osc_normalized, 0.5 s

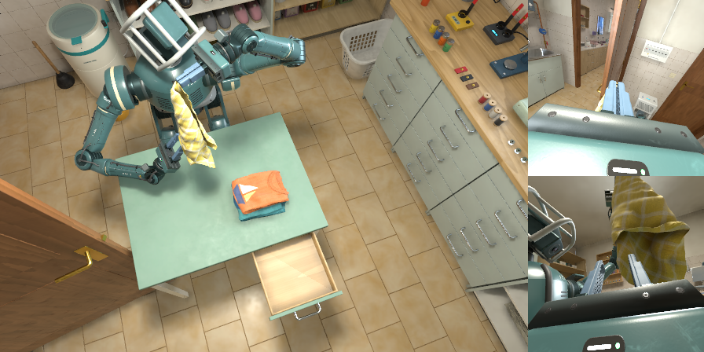R 351 -28 1105, -14 67 73, 98 19 1, 43. L 391 53 1464, 41 -91 -8, -91 -41 0, 3. Base. Camera 1015 108 2184, -39 10 -92, 26 97 0

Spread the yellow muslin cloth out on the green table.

[0.027, 0.099, 0.074, 0.036, 0.012, 0.310, 0.22, 0.000, 0.000, 0.000, 0.000, 0.000, 0.000, 0.91, 0.000, 0.000, 0.000]
